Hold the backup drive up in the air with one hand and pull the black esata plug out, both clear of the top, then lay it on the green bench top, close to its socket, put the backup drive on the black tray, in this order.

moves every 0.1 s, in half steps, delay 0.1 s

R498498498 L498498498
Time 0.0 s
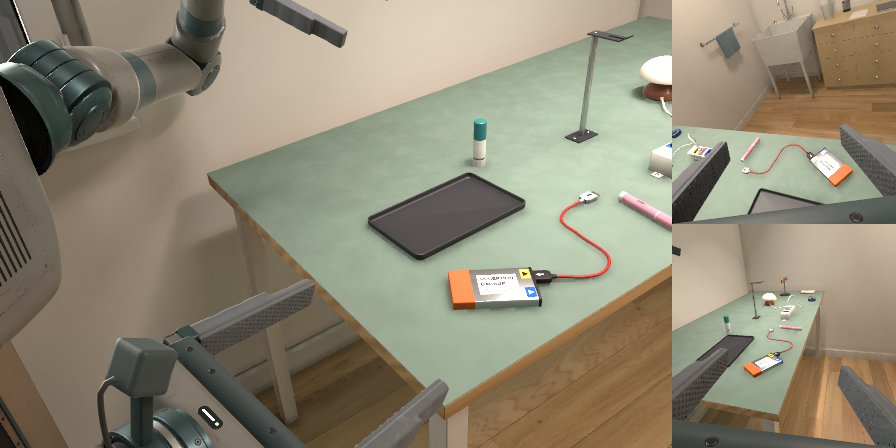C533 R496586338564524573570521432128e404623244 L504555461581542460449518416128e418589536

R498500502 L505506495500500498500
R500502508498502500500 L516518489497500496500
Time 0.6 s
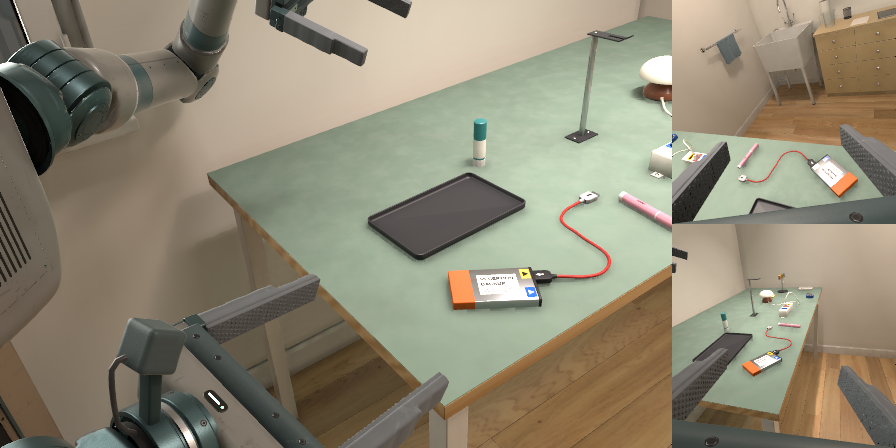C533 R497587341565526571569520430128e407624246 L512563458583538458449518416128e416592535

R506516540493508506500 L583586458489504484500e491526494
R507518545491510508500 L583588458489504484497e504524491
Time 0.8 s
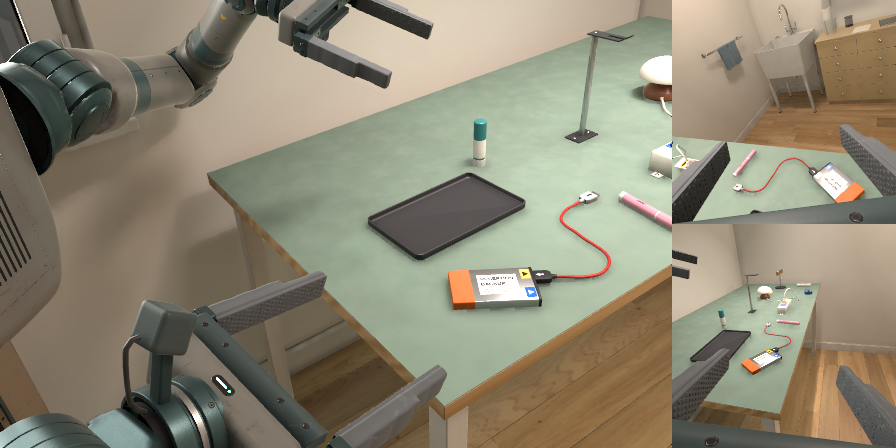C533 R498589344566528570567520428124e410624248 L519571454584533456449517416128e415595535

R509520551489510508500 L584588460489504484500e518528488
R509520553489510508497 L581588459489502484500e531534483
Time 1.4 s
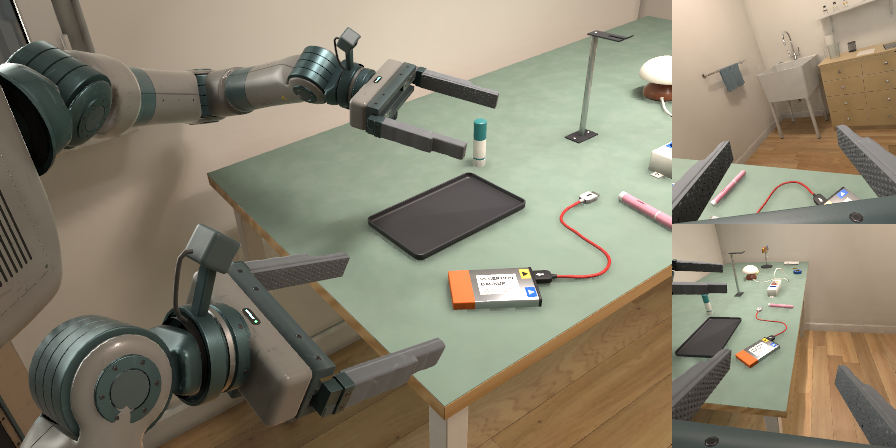C533 R501594357569539561559518422121e424625261 L540592445586518452449515415121e421605530

R509520551491508508500 L556574456499490523500
R509520551489510508500 L541560461503486534497e590496471
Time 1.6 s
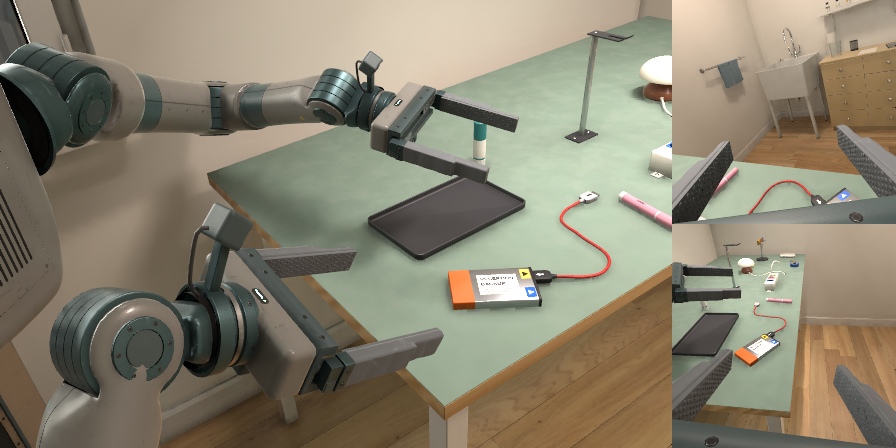C533 R502597363570543557556517419118e428625266 L549602440586519452450512414121e427610527

R509520551489510508500 L526544470507484542500e592468481
R509520553489510508497 L514534477509484545500
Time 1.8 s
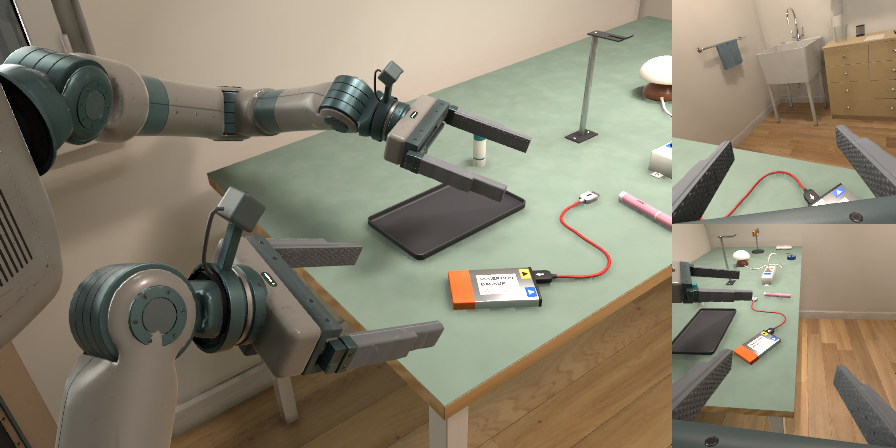C533 R503599368570546554553516417118e433625272 L552608436585528456453507412118e434612523

R509520553489510506500 L506530480511484545500
R507522554489510508500 L500526482511484545500
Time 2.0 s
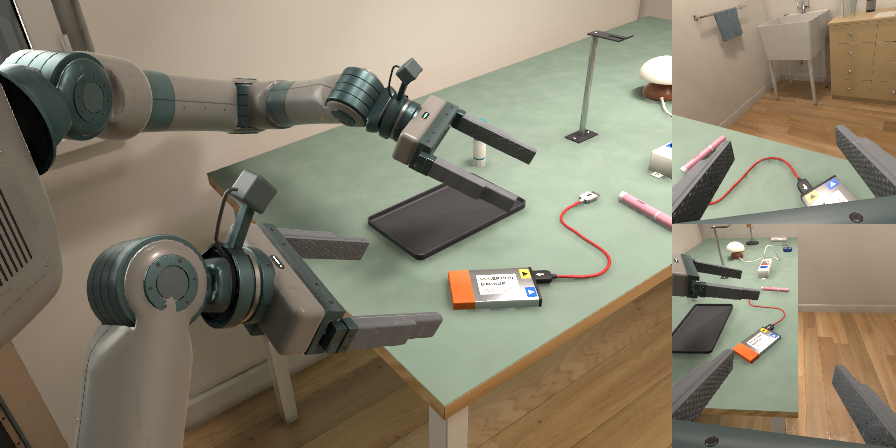C533 R504601373571550550550515415115e437624277 L554611434583541462457503410118e442608522

R507522554489510508500 L499522484509486543500
R509520551489510508497 L495518485509486543497
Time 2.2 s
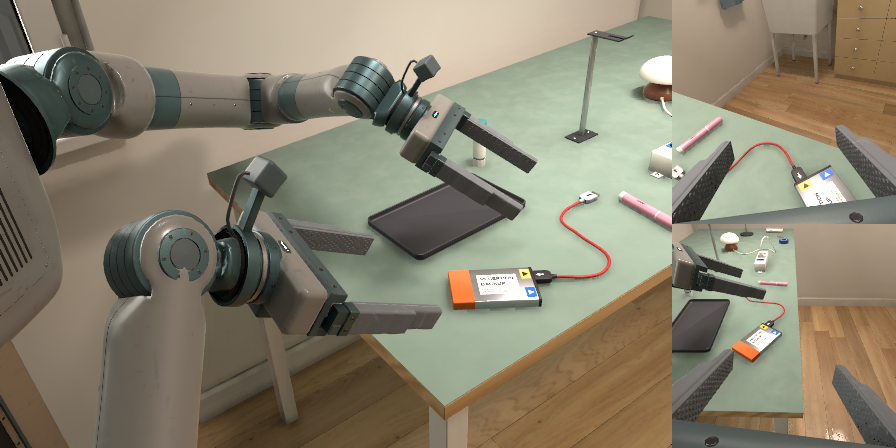C533 R505603377571553546547513413115e440623283 L554614433578553467461501408118e450605519

R509518551491510508500 L492516483509486545500
R507520552491510508500 L490514482511486545500
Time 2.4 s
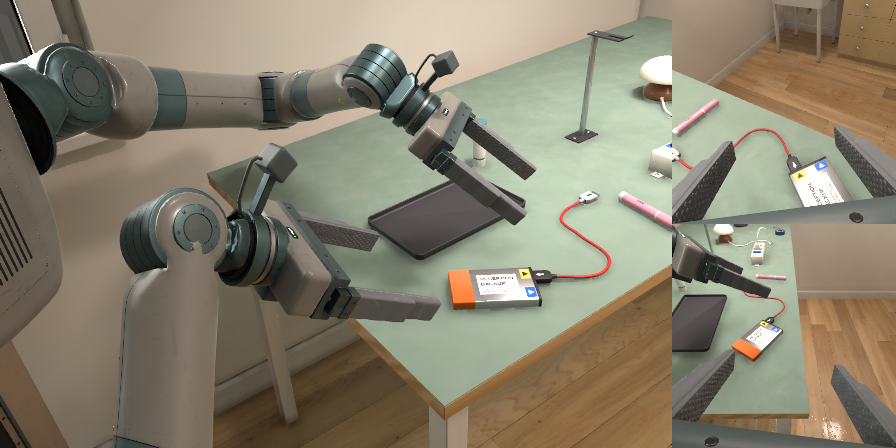C533 R506605382571556542544511411112e444622289 L554616432572563472465498406115e457604515

R507520552491510508500e535474558 L490512482511486545500
R507520554489510508497e540458545 L490512482511486543500
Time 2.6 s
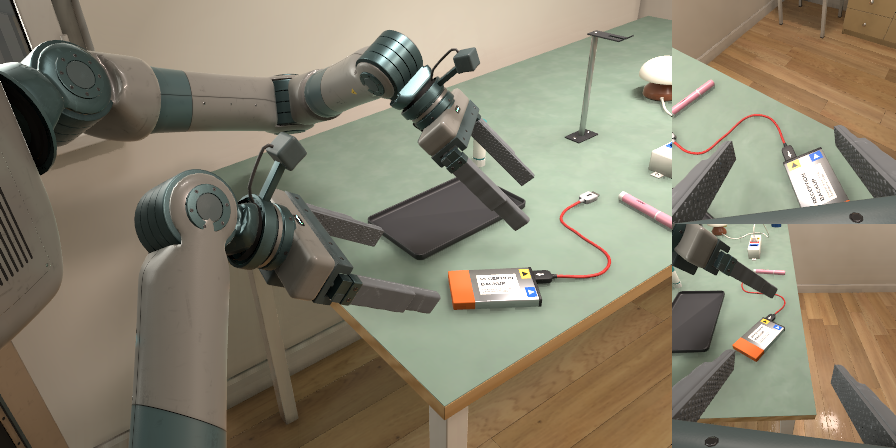C533 R507607387571559539541510409112e446621295 L554617430564574477470497405115e465604510

R509518553489510506500e543444540 L489512484511486543500
R507520554489508508500e541440539 L488514482511486543497e570474434
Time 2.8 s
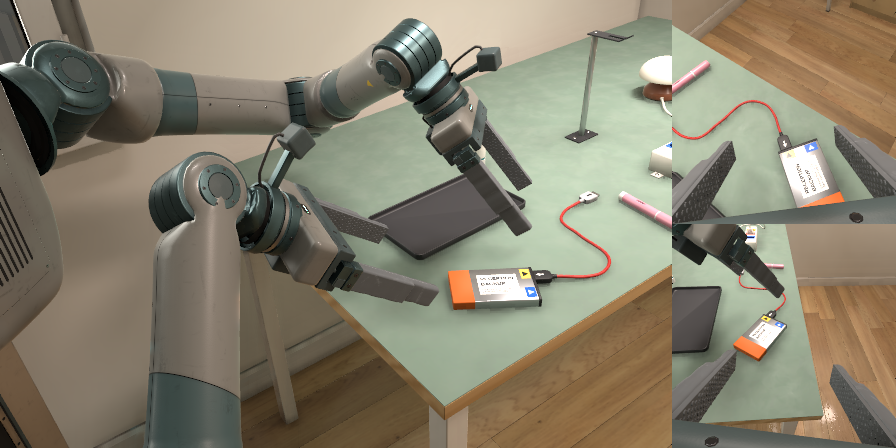C533 R508609392570562534538508408109e450618300 L553619429554582482474496403115e472604503

R507520552489508508500e539438539 L486514482509486545500e564456446
R506518550491508508497e537436541 L486512482511486545497e560442455
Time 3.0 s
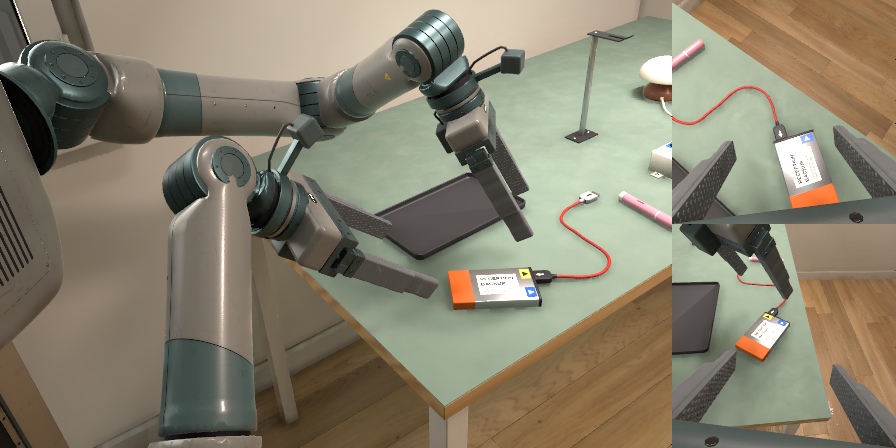C533 R509611397570565530535506407109e454613304 L552620428544589487479496402112e478603497

R506516548491508508500e533438540 L487514484511484543500e556442456
R507516542491508508500e530438539 L487516484511484543496e552444455
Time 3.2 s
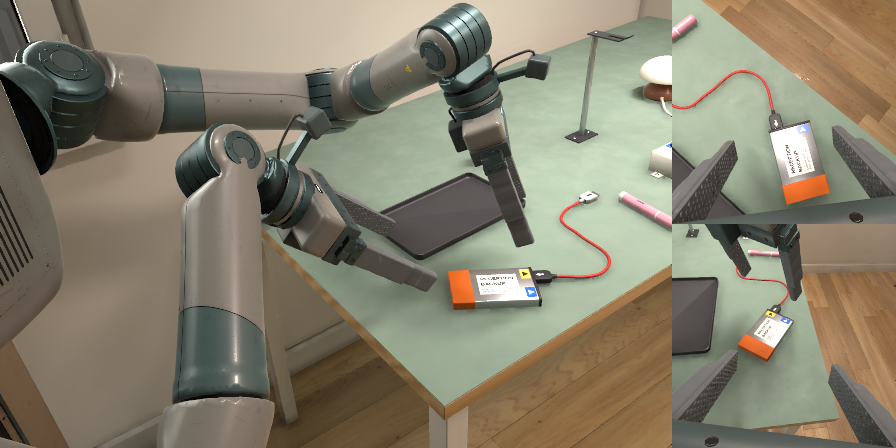C533 R510613401569567526532504405106e457607307 L551622426531595492484496401110e484598493

R505512534493506506500e523446534 L487526484509486541500e544454456
R502510528495506505500e518456527 L489538486508486537500e534468458
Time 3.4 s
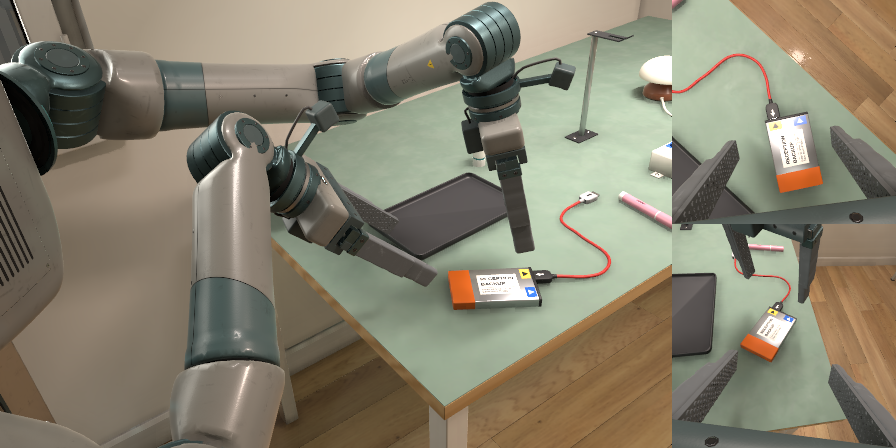C533 R511614405568570523530502405106e460602311 L550624425519598496489498401106e488593489

R501506522496504503500e513464522 L492548489506490527500e523480471
R500504518496502503500e512468518 L494550493e508486490
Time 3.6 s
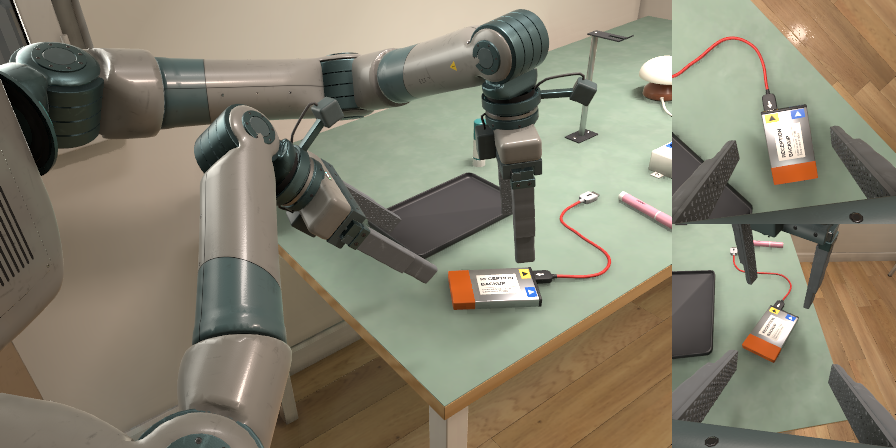C533 R511615407567571520528501404106e461597314 L550627424507600499494499400106e492589486

R500502512498502502500e508478511 L498538498e500492502
L498520500500500500500e499496504
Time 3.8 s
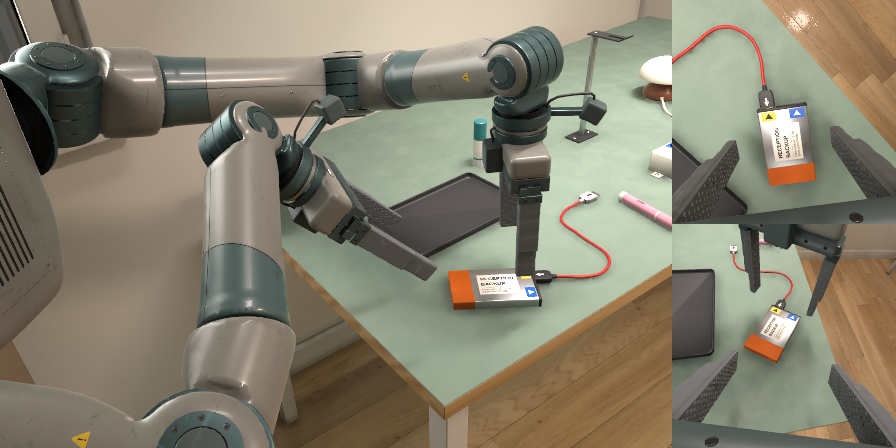C533 R512616409567572519527500404106e463594315 L549632423503600500495500400106e493588484

L498504498
hold
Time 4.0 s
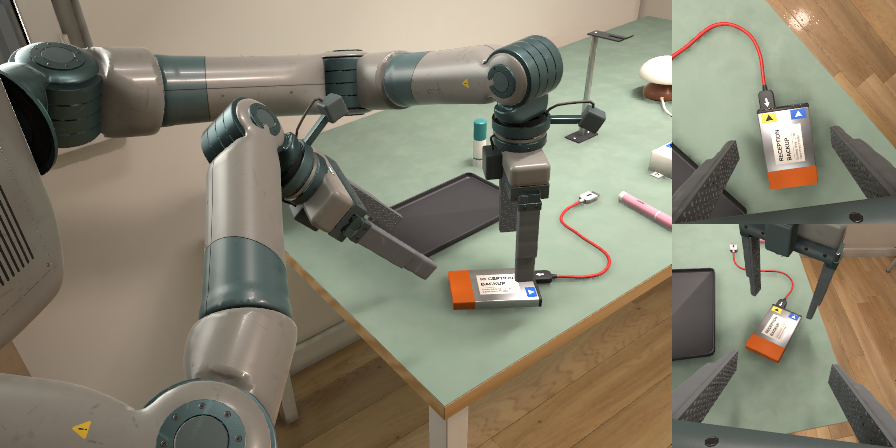C533 R512616410567572519527500404106e463593316 L549634424503600500495500400106e493587485

R498498498
hold
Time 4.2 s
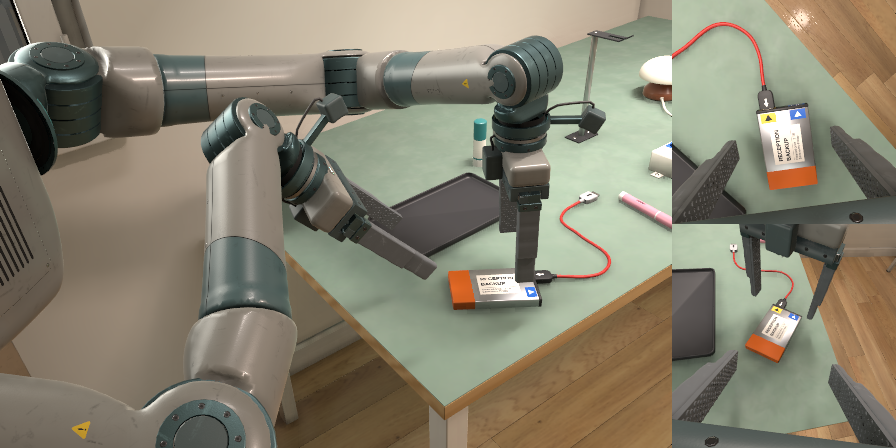C533 R512616410567572519527500404106e463593316 L549634423503600500495500400106e493587485

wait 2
R496496499 L496494499
hold
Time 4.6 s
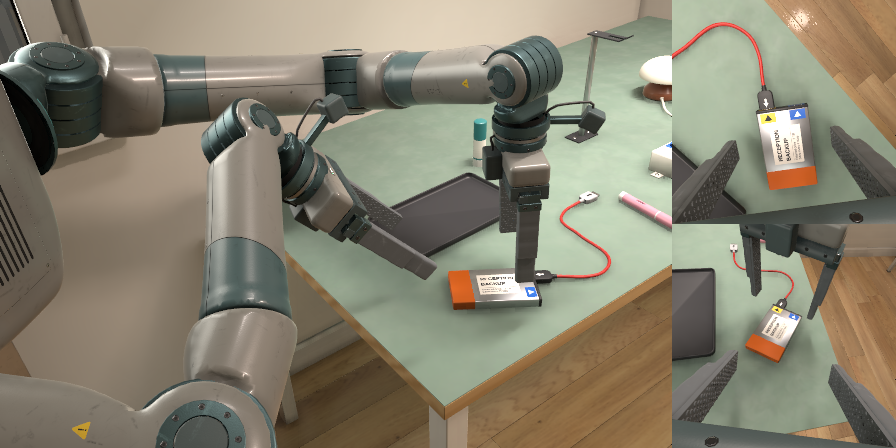C533 R512616410567572519527500404106e463593316 L549634423503600500495500400106e492587485

R496496499
hold
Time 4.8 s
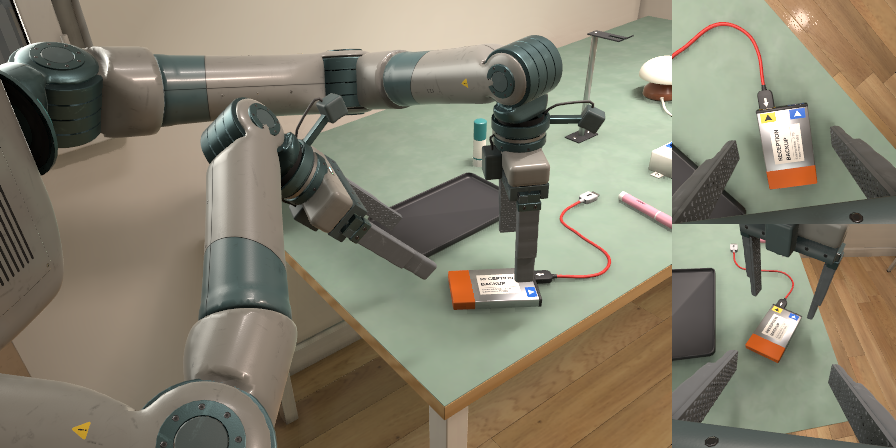C533 R512616410567572519527500404106e463593316 L549634423503600500495500400106e492587485

hold
L498514498500500500496e500500500
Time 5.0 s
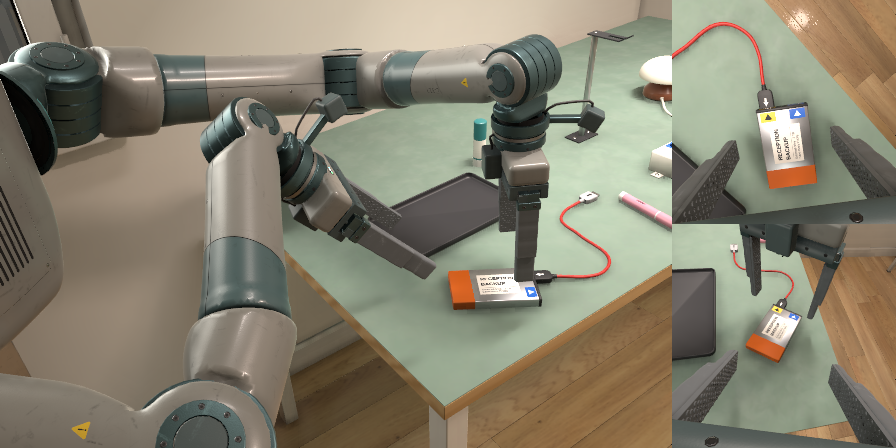C533 R511616410567572519527500404106e463593316 L549633423503600500495500400106e492587485

L498534498500500500491e499496504
L500558498e496508503
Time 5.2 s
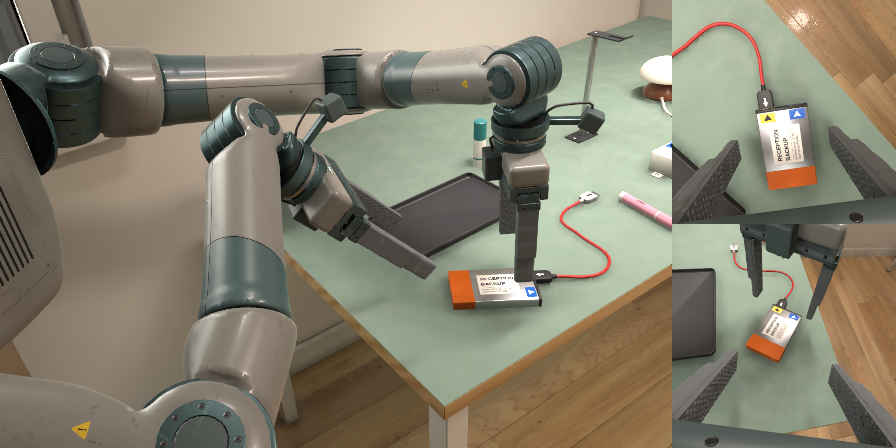C533 R511616410567572519527500404106e463593316 L549635423503600500495500400097e492587485

L502570498e496520499
L502566498
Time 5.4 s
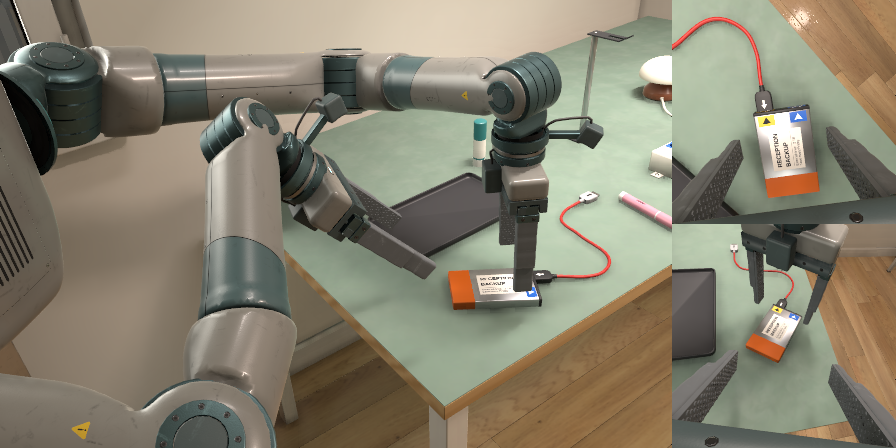C533 R511616410567572519527500404106e463593316 L549639423503600500495500400097e492587486

L500552498
L498530498
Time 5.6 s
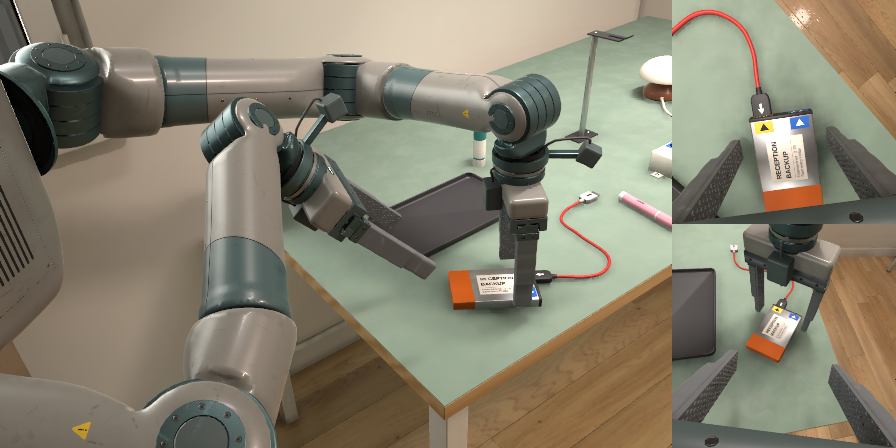C533 R511616410567572519527500404106e463593316 L550645423503600500495500400097e492589486

L498514498500500498497
hold
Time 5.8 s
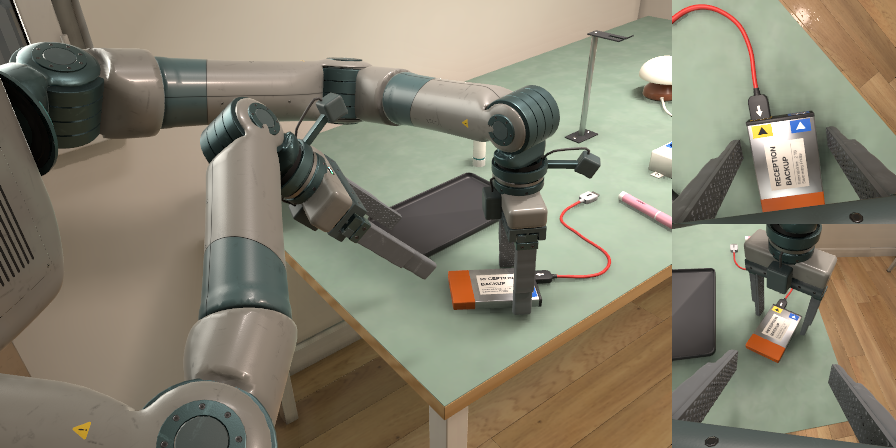C533 R511616410567572519527500404106e463593316 L550649423503600500495500400097e491590486

hold
hold
L498498498500500500460
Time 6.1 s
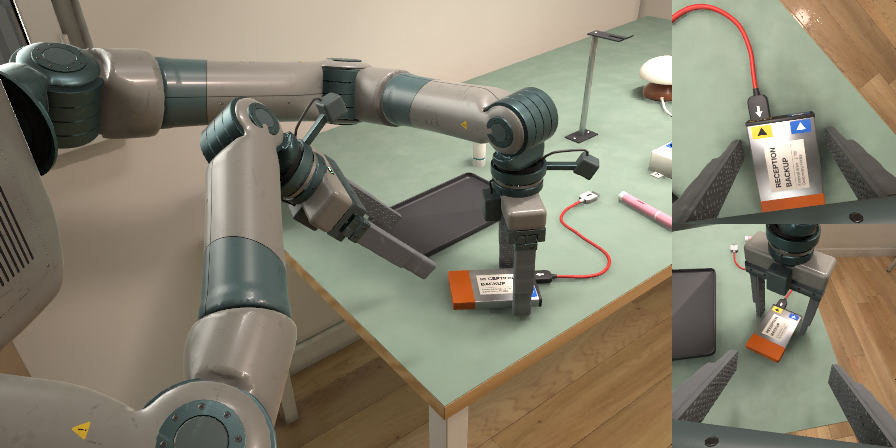C533 R511616410567572519527500404106e463593316 L550650423504600500495500400094e491591486

L498498498500500500460
L498498498500500500490
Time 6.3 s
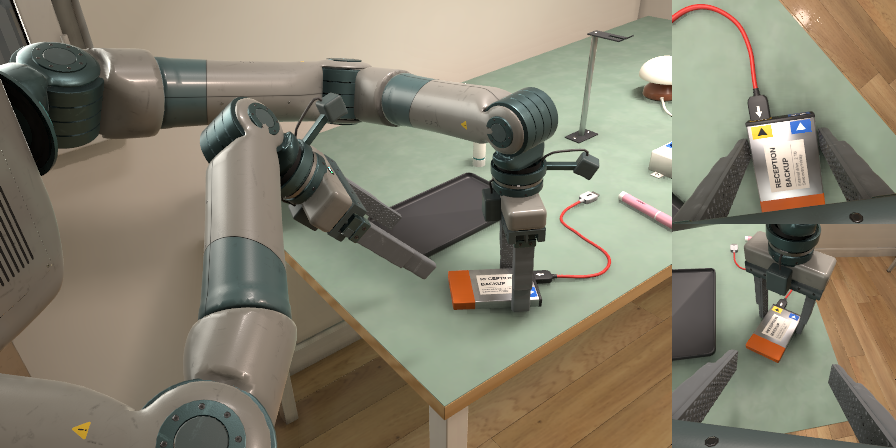C533 R511616410567572519527500404106e463593316 L550650423504600500495500400074e491591486

L498498498500500500490
L498498498500500500490
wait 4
L498486498
L498470498
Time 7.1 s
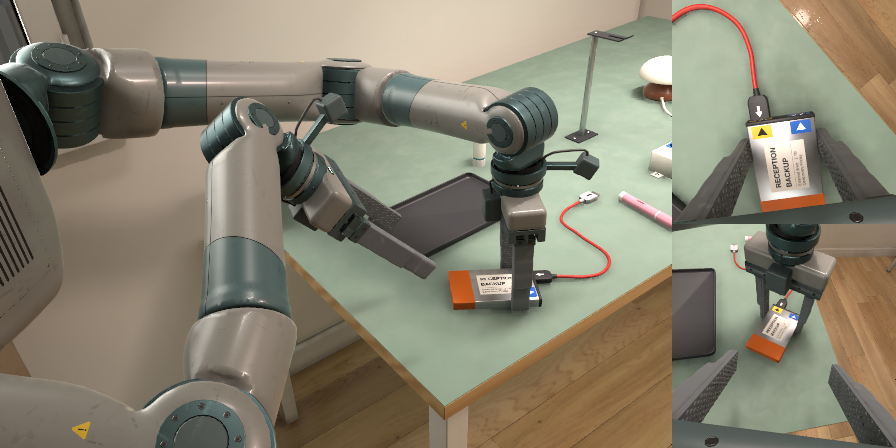C533 R511616410567572519527500404106e463593316 L550650423504600500495500400074e491591486

L496448499
L491432496502496498500
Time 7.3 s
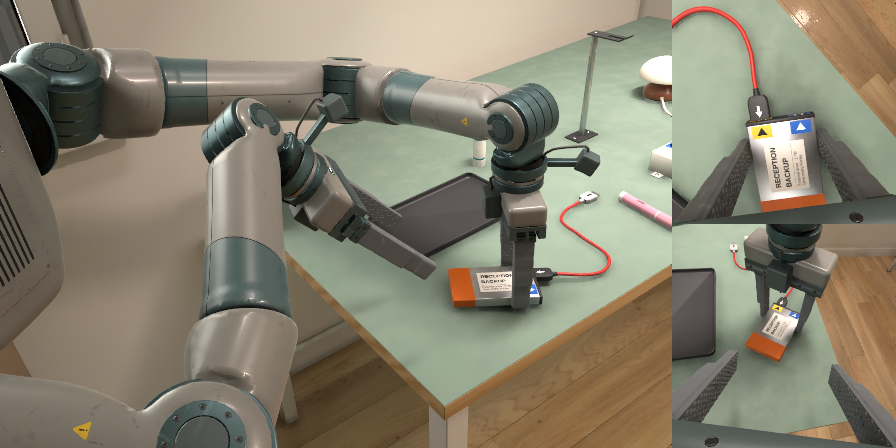C533 R512616410567572519527500404106e463593316 L550647423504600500495500400074e491590486

L482424492502488491500
L472426485503480487500
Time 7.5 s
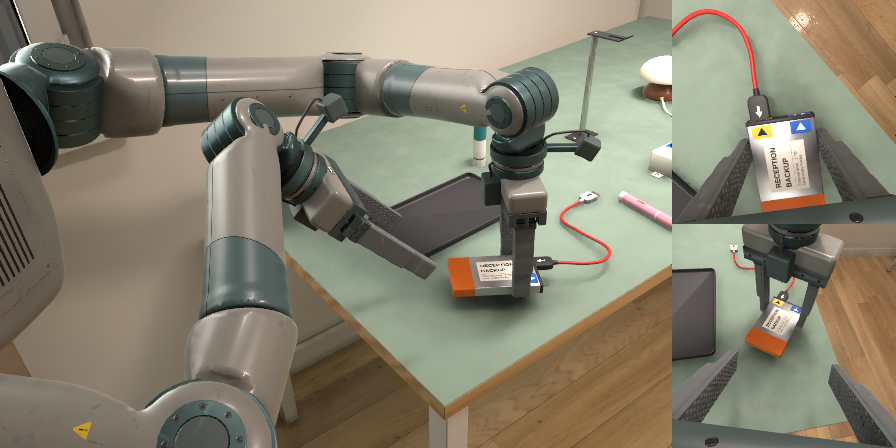C533 R511616410567572519527500404106e463593316 L549642422505600500496500400074e491588486

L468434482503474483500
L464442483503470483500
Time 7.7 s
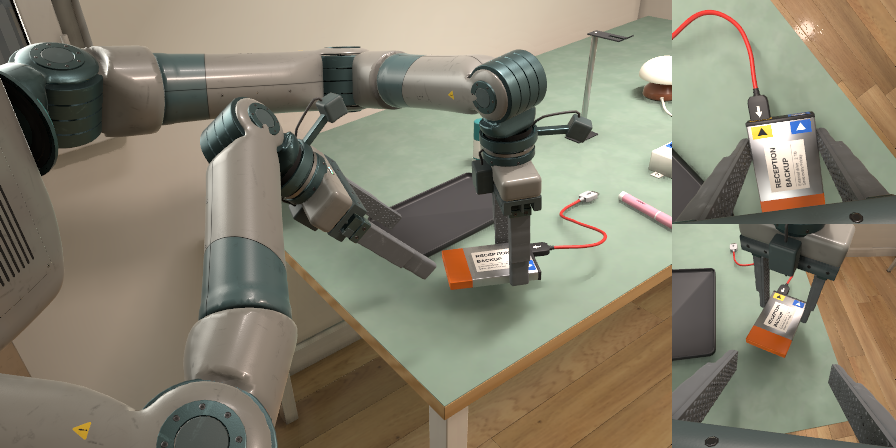C533 R511616410567572519527500404106e463593316 L547635421509600501503501400074e492586487

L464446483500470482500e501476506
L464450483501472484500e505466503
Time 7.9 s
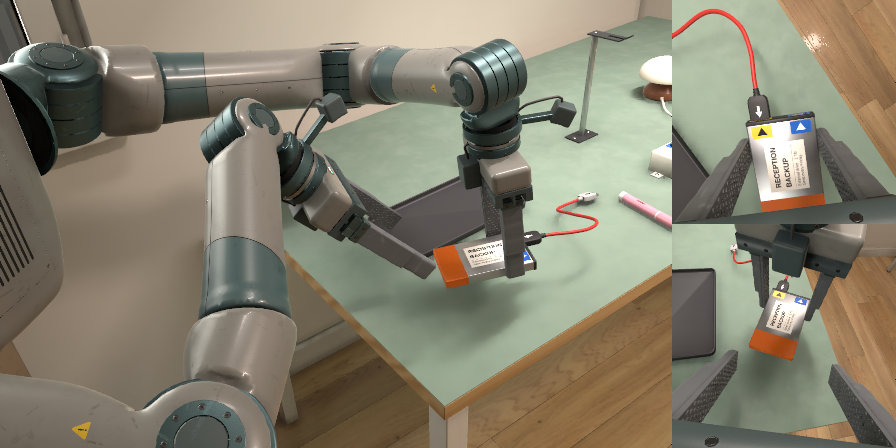C533 R511616410567572519527500404106e463593316 L544631420515599503512501401074e491585488

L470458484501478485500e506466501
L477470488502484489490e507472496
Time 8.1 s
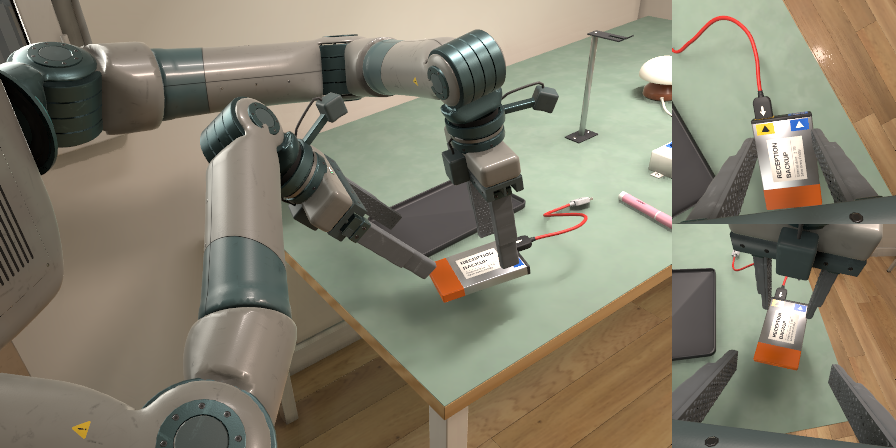C533 R511616410567572519527500404106e463593316 L541626418520598505521500402064e491582489

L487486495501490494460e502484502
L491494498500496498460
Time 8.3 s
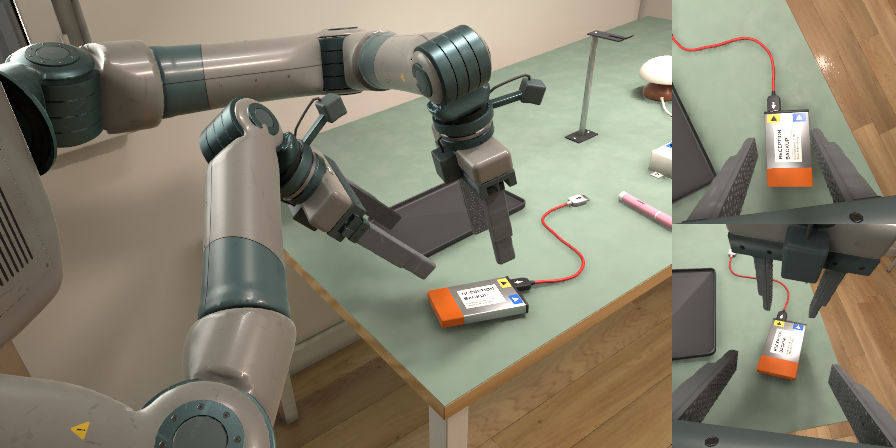C533 R511616410567572519527500404106e463593316 L540624417523597506525500403046e492579489

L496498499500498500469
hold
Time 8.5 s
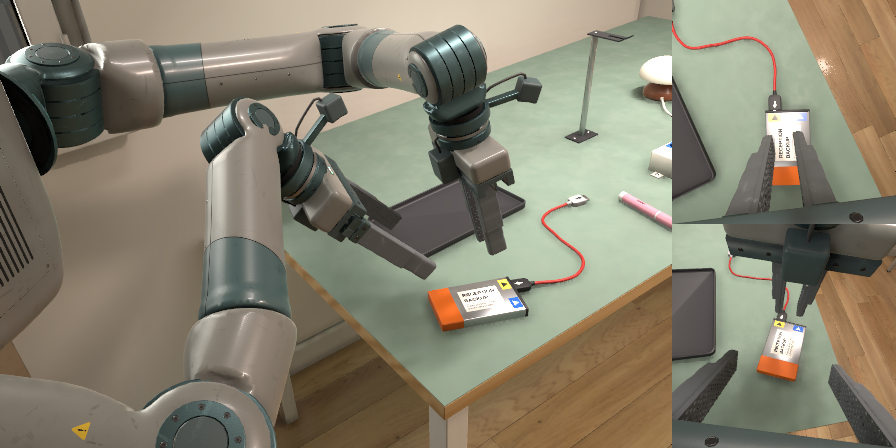C533 R511616410567572519527500404106e463593316 L539624417524597506526500404022e492578489

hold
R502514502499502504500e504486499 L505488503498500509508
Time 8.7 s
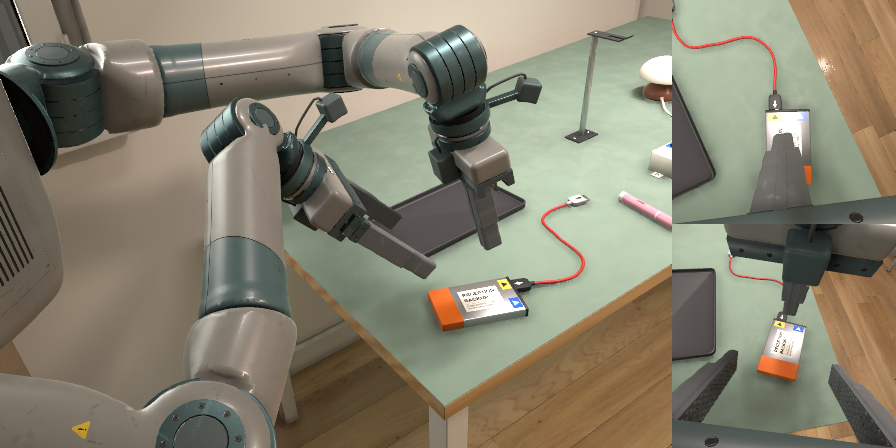C533 R511616410567572519527500404106e463593316 L539624417524597507527500404000e492578489

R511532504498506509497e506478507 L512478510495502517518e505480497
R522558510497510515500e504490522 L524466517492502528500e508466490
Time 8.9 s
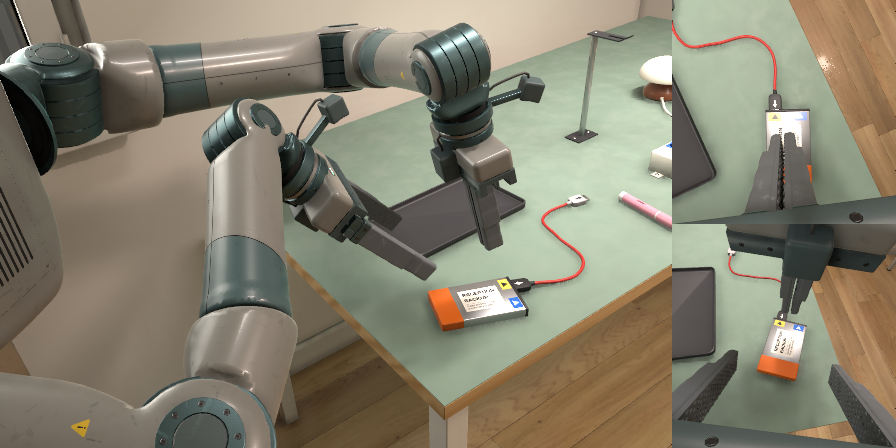C533 R512617410566573518526500404106e463592316 L540623418521598506527500404017e492578489

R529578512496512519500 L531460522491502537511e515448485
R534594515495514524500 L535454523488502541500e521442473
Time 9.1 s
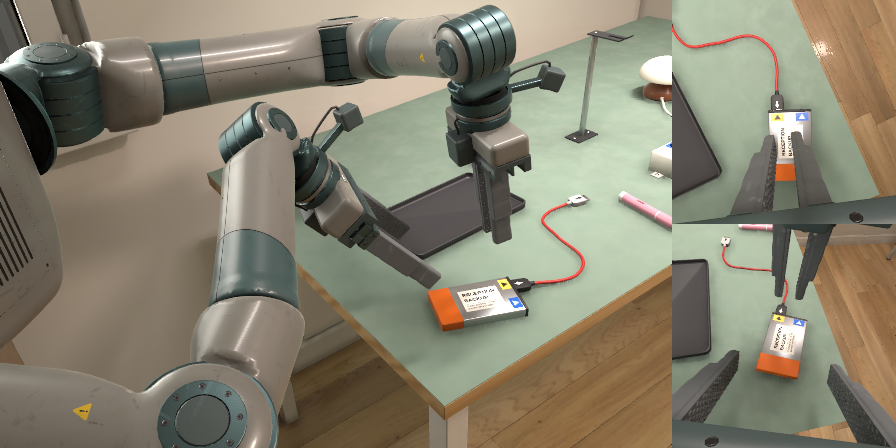C533 R514621411564575516524500403103e464590318 L541621419515599504526500403018e493575488

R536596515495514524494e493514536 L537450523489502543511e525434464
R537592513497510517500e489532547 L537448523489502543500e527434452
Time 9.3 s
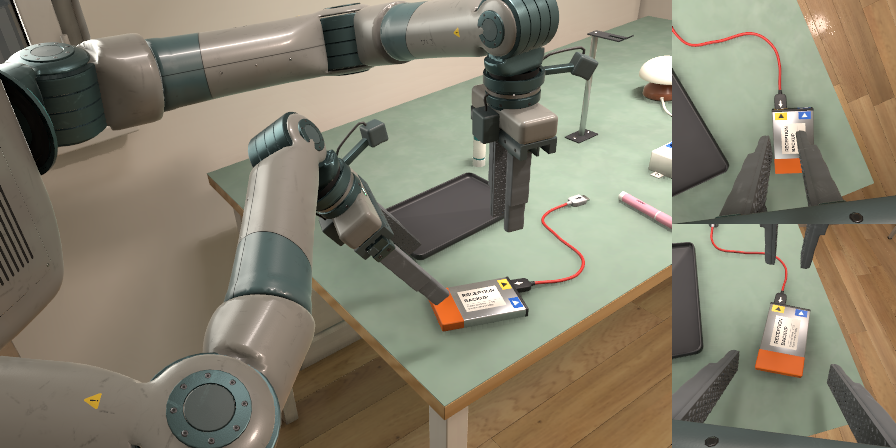C533 R518632412558581511519500402097e463592322 L546617422498600500525500403040e494570487

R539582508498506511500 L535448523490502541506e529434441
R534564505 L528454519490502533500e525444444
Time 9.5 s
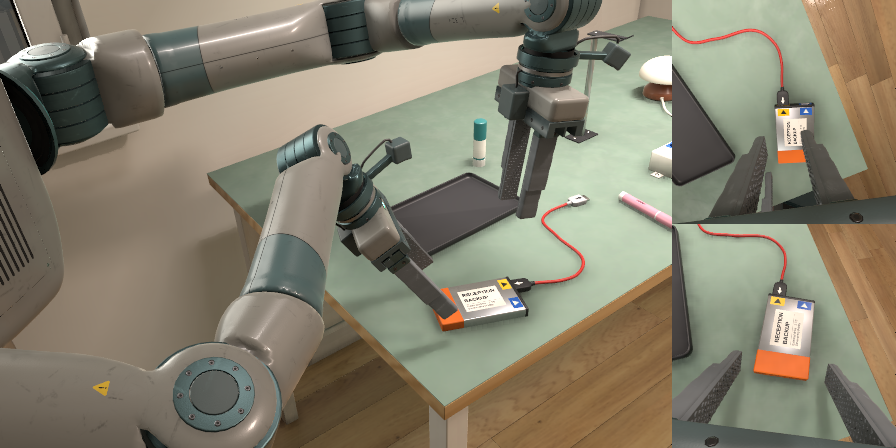C533 R521640414553584508516500401097e463594326 L549613424484599496525500403046e497564483

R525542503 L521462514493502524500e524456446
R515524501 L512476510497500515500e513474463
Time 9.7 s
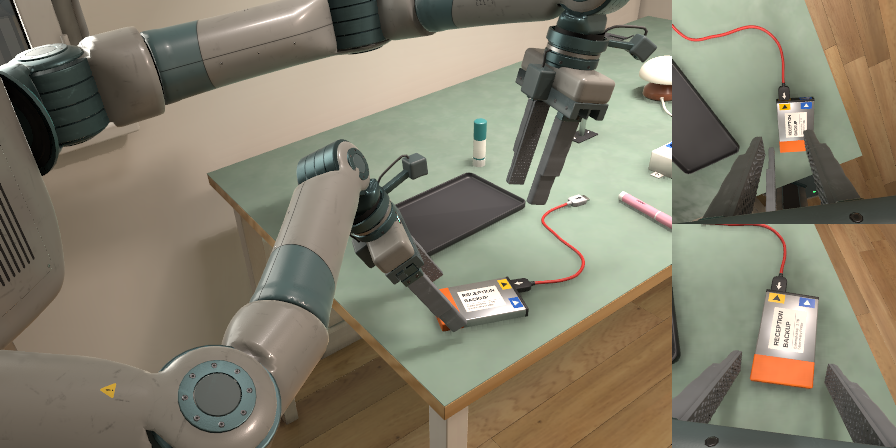C533 R524646414552585508515500401097e462597329 L552609425474596494524500403046e499559478

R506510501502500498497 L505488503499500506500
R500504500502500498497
